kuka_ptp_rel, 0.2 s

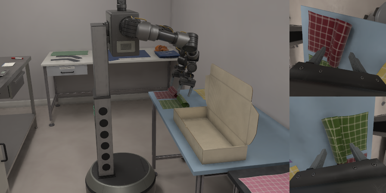R joints 78 5 -119 72 -62 12 71, 474 -92 75, -25 2 -97, -97 4 25, 74. L joints 75 6 -114 68 -69 8 61, 483 110 75, -25 1 -97, 97 -4 -25, 75. Torso joints 889. Base. Camera -221 -1989 776, 20 92 -34, 98 -21 -1

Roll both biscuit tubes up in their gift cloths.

R: PTP_REL {A1 -2.01, A2 -1.36, A3 -1.01, A4 -4.13, A5 0.40, A6 1.82, A7 -2.16}
L: PTP_REL {A1 -1.80, A2 -1.41, A3 -1.11, A4 -4.25, A5 0.49, A6 1.80, A7 -2.42}
L: GRIP(71.8)
